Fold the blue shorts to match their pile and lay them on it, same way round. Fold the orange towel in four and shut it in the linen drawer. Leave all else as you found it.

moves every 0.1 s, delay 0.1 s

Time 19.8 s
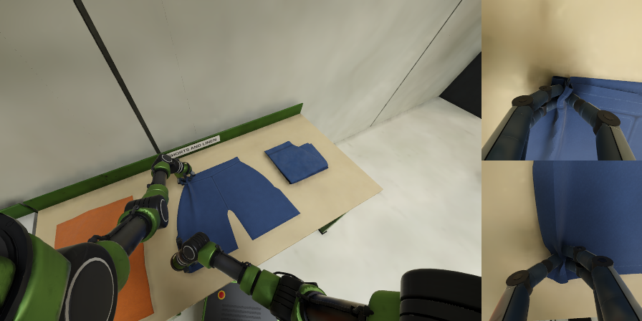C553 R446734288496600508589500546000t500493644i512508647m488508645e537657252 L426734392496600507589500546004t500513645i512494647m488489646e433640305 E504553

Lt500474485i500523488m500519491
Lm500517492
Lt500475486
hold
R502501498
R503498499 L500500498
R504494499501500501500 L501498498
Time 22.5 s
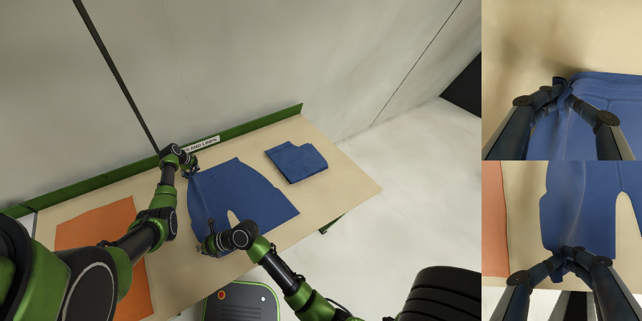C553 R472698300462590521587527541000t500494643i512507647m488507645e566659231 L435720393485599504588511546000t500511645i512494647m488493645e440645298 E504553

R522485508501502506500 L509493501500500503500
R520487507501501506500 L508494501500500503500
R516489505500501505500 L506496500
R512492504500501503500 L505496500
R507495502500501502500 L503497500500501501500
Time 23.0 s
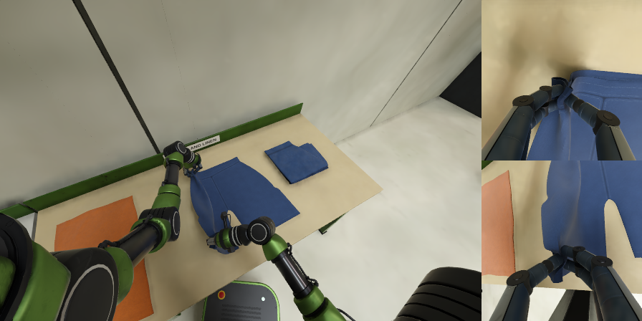C553 R480693303456587522586534539000t500494643i512507647m488507645e567658226 L437717393482598504588514546000t500511644i512494647m488493645e442645298 E504553

hold
R501499499
hold
hold
hold
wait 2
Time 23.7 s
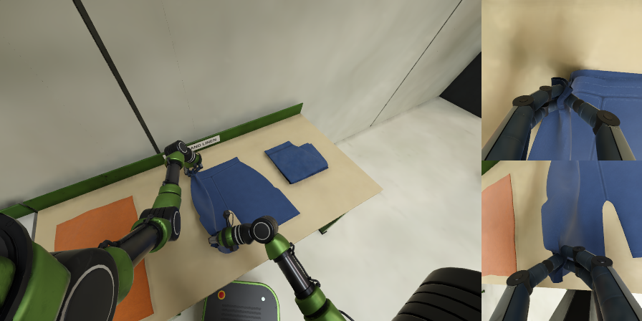C553 R480692303455586522585534539000t500494643i512507647m488507645e567658225 L438717394481598504588515545000t500511644i512494647m488493645e442645299 E504553

B501499500
B505494500
B513483500
B521472500
L506500502 B529462500
B534456499
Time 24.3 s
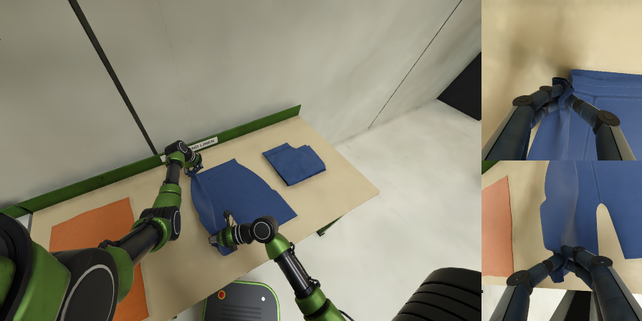C553 R482692304455587523586534539000t500494643i512507647m488507645e573658228 L440717395482598504588514545000t500511644i512494647m488493645e448645302 E504553

B536453499
B534455500
B530460500
B525468500
B517478500
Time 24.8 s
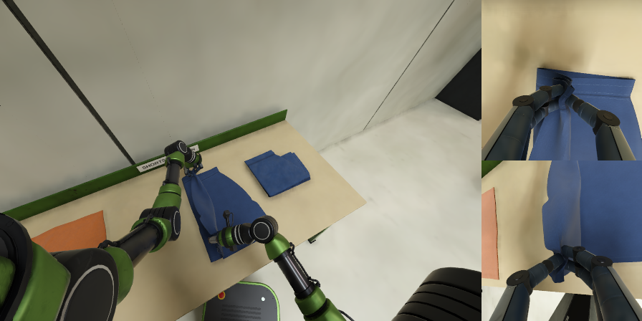C553 R479692302455586522585535539000t500494643i512507647m488507645e567658225 L437717393481598504588516545000t500511644i512494647m488493645e442645298 E504553

B508489500
hold
hold
hold
hold
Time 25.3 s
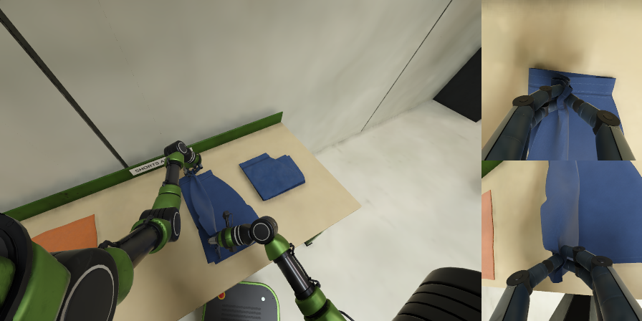C553 R480692303455586522585534539000t500494643i512507647m488507645e568658225 L438717393481598504588515545000t500511644i512494647m488493645e443645299 E504553

hold
hold
hold
hold
hold
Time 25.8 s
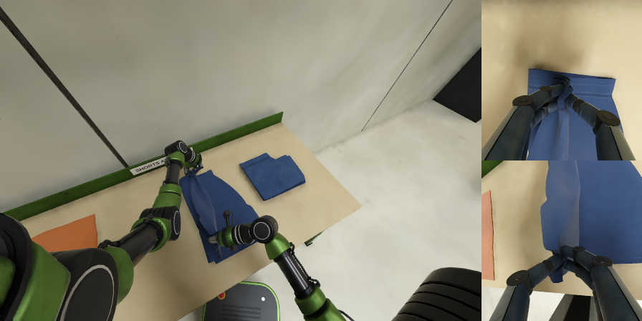C553 R480692303455586522585535539000t500494643i512507647m488507645e567658225 L438717393481598504588515545000t500511644i512494647m488493645e442645298 E504553

hold
hold
hold
hold
hold
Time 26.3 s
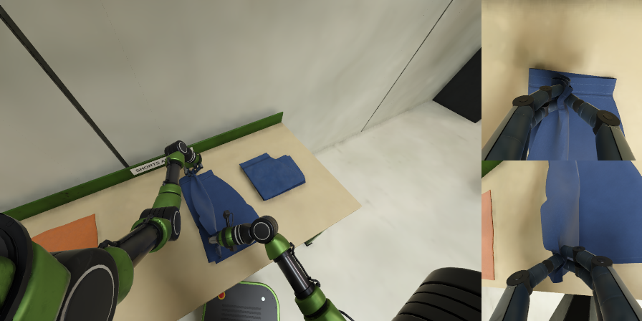C553 R480692303455586522585534539000t500494643i512507647m488507645e567658225 L438717394481598504588515545000t500511644i512494647m488493645e442645299 E504553

hold
hold
R504501500 L501499499500500501500
R508502502499499501500 L502500499500500502500
R514504505 L504501500500500503500
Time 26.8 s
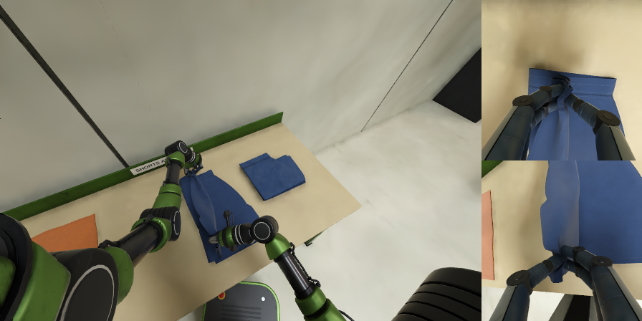C553 R481693304455586522585535539000t500494643i512507647m488507645e567658225 L438717394480598504588516545000t500511644i512494647m488493645e443645299 E504553

R518506508498499501500 L505502500500501504500
R521508509497498501500 L506502501500501505500
R523509510497498502500 L506502501500501506500
R525511511497498502500 L506503501500501506500
R525511511497498502500 L506503501500500506500
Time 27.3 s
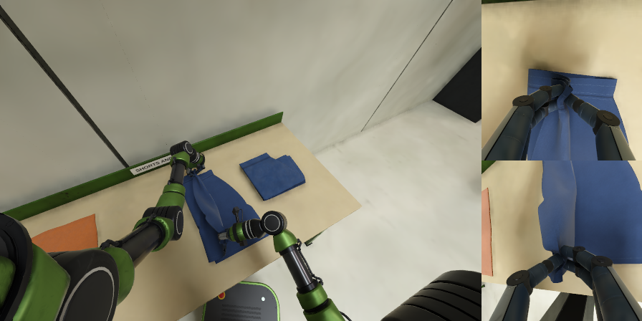C553 R490697308452586517583538540000t500494643i512507647m488507645e564658225 L440719394473596504587523544000t500510644i512494647m488493645e445645299 E504553

R525512511497498502500 L506503501501500506500
R524513511496497502500 L506503501501501507500
R524514510496497501500 L506504500500501507500
R523514510496497501500 L507504501500501507500
R523515510496498501500 L506504501500501507500
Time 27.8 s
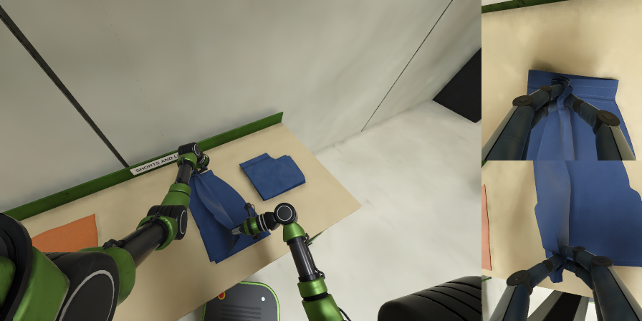C553 R500703313449585510580543541000t500494643i512507647m488507645e560659229 L442721395464593504585531544000t500510644i512494647m488493645e448644300 E504553

R522517510496498502500 L506504501500501507500
R522518509497498501500 L506504501500501507500
R521519508497498500500 L506505501501501506500
R520519508497498499500 L505505500501501505500
R519520508497498499500 L505506500501501505500
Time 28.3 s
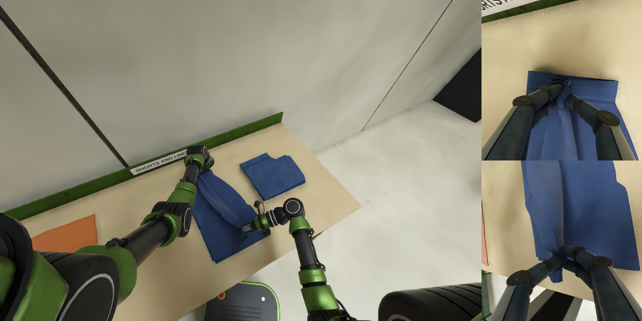C553 R510711317447585504578547541000t500494643i512507647m488507645e558660236 L444723396455589505582539542000t500510644i512494647m488493645e451643302 E504553

R518520508497498499500 L505505500501501504500
R518521507 L505505501501501504500
R517522507498499499500 L505505500501502505500
R516523505497499499500 L504505500500502505500
R513523505497499498500 L504506500500501504500
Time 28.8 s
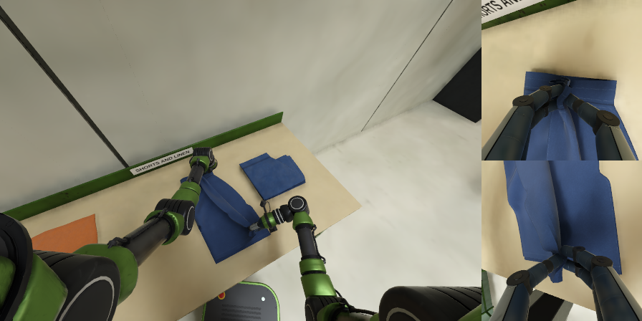C553 R517720320448585499578548541000t500494643i512507647m488507645e558660244 L446726396449586507580544541000t500510644i512494648m488493645e453641304 E504553

R511521504 L503505500501501504500
R508517503498499499500 L503504500501501503500
R506513501 L501502500501501503500
R504507500 L501501499
hold
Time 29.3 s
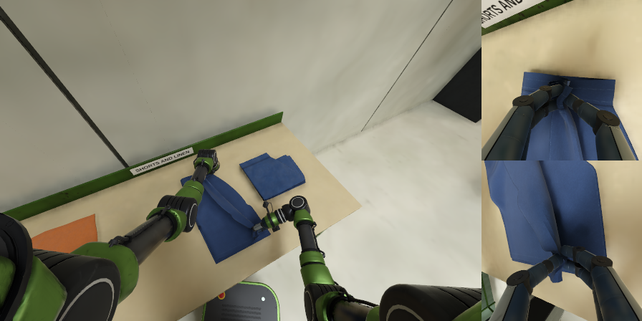C553 R521728322449586496578548540000t500494643i512507647m488507645e558659249 L447728397445583508578548541000t500510644i512494648m488493645e455640305 E504553

L500499499500500500500
hold
hold
hold
hold
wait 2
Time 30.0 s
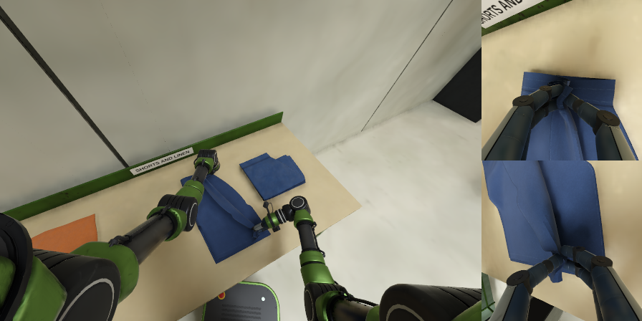C553 R521728322449586496578548540000t500494643i512507647m488507645e558659249 L447728397445583508578548541000t500510644i512494648m488493645e455640306 E504553

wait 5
Rt500515491i500484491m500489494 Lt500481490i500518490m500511494
R501500500501499499500t500498498i500501497m500504499 L500499499501500498500t500498497i500500496m500496499
R501500500501499497500t500479502i500519500m500519502 L500499499502500497500t500516501i500482499m500481502
R502499500502500496500t500474503i500521500m500523502 L501499499502500496500t500522502i500477499m500477502
R502499500503500495500t500474503i500524501m500522502 L501499500502500496500t500525502i500475500m500478502
R502499500503500495500t500487501i500513500m500511500 L502499500503500495500t500513501i500486500m500488501
R502500500503500495500t500496500i500506500m500504500 L502499500503500495500t500504500i500494500m500496500
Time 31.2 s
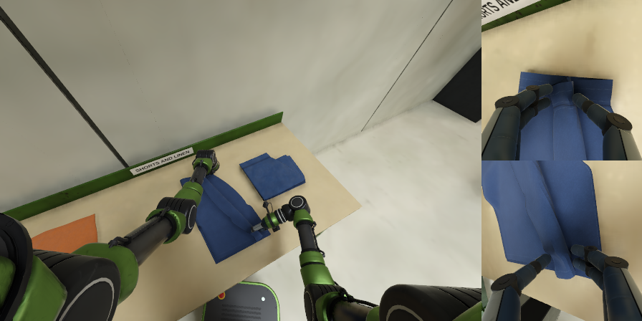C553 R522728322453588498580543542043t500469645i512528646m488529647e558659248 L448728397449585510580543542044t500532645i512471646m488471647e454641304 E504553

R502500500503500495500 L502500499503500495500t500499500
R502500501503500495500t500501500 L502499500503500494500i500501500
R502500501503500494500 L502500500503500494500
R502499500503500495500 L501500500503500495500
R502499500502500495500 L501500499502500496500
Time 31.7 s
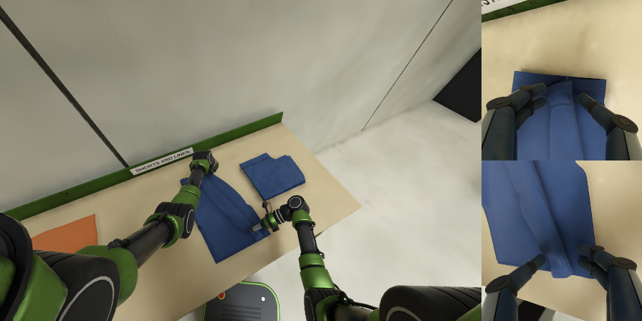C553 R523728323461592502583535544047t500467645i512531646m488531647e558660246 L449728398456589514583534544047t500533645i512469646m488469647e452644301 E504553

R502500499502500496500 L501499499502500496500
hold
R501500499
hold
hold
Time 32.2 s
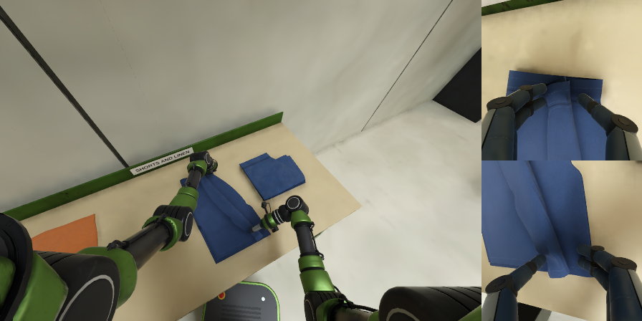C553 R523729323465593504584530544047t500468645i512531646m488531647e558660245 L449728398460590516585530544047t500533645i512469646m488469647e451644300 E504553

R498499499501500498500 L499499498501500498500
R496500497501500497500 L498499498501500496500
R493500495502500494500 L495499496501500494500
R491500494503500493500 L494499496501500492500
R490500493504500490500 L492499495501499489500
R489501493504500489500 L492499496502499487500
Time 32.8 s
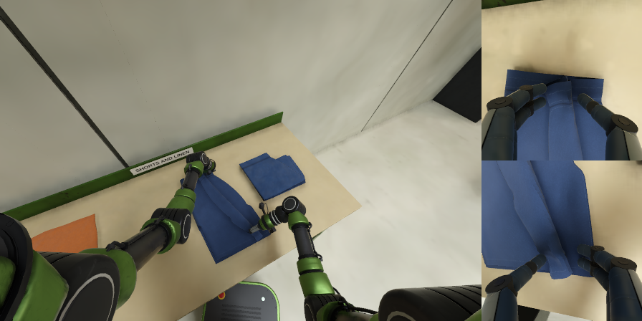C553 R521729322473596507587521545047t500468645i512531646m488531647e558660241 L448729397469594517587521545047t500533645i512469646m488469647e449646297 E504553

R489501494504500487500 L492499496502499486500
R490502494504499487500 L493501496502500485500
R493502495505499486500 L495501497502500485500
R496503497505500487500 L497502498501499485500
R500504500504500488500 L500503500500499486500
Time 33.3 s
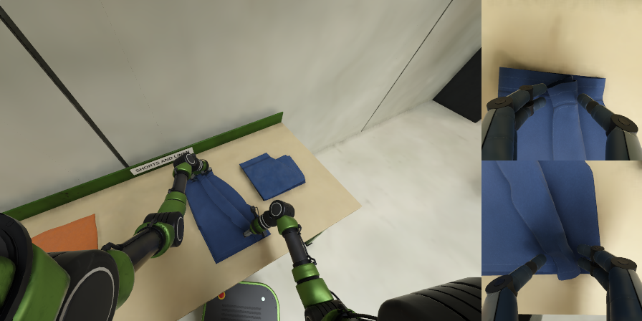C553 R518730320491599512589502546047t500468645i512531646m488531647e558660238 L446729396488597519589502546047t500533645i512469646m488469647e443647295 E504553

R503505501503500489500 L503504501500500487500
R504504502502500492500 L504503502500500490500
R505503502501500494500 L505503501500500494500
R508501503 L508500504500500497500
R512500505 L511500505
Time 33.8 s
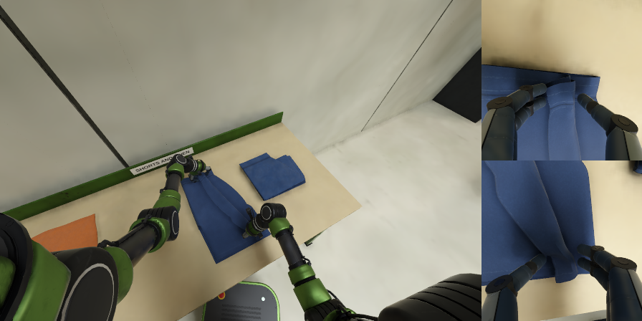C553 R519732321505599516588489546047t500468645i512531646m488531647e558660239 L447731397503598519588489546047t500533645i512469646m488469647e441644299 E504553

R514499507 L514499507
R515500508 L515499508
R515500509 L516499508
R515500508 L515499508
R515499508 L515498508
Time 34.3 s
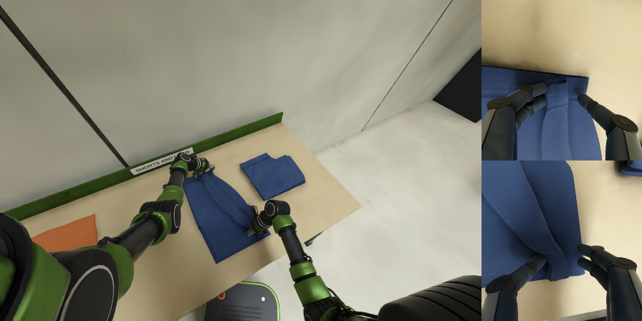C553 R525732324505599516588488546047t500468645i512531646m488531647e558660241 L453731400503598518588488546047t500533645i512469646m488469647e443641304 E504553

R514499508 L514499507
R510499506 L510498505
L505499501
hold
hold
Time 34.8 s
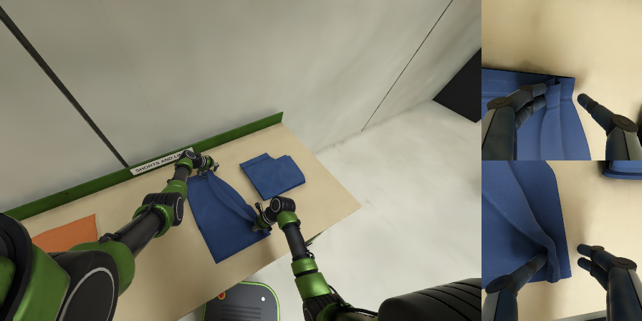C553 R529732327505599516588488546047t500468645i512531646m488531647e557660242 L457731403503598518588488546047t500533645i512469646m488469647e444638307 E504553

hold
hold
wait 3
R505500502 L506498501502500500500
R510500505 L511498503505500500500
R514499508 L516498504506499500500
